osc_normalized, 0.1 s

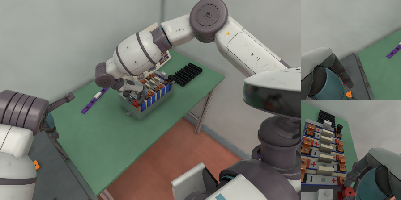R 680 110 155, -1 0 -100, -23 -97 0, 19, tips 22 37 154, 35 77 155, 9 77 155. L 541 480 348, 1 0 -100, -93 -36 0, 11, tips 22 -36 153, 23 -81 155, 9 -54 93. Base. Camera 101 331 850, 58 -32 -75, -50 -87 -2

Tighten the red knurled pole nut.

[0.001, -0.002, 0.011, 0.000, 0.000, 0.235, 0.60, -0.002, -0.015, -0.003, -0.001, 0.014, -0.003, 0.000, 0.015, -0.004, 0.000, 0.000, 0.000, 0.000, 0.000, 0.000, 0.81, 0.000, 0.000, 0.000, 0.000, 0.000, 0.000, 0.000, 0.000, 0.000, 0.000, 0.000, 0.000]
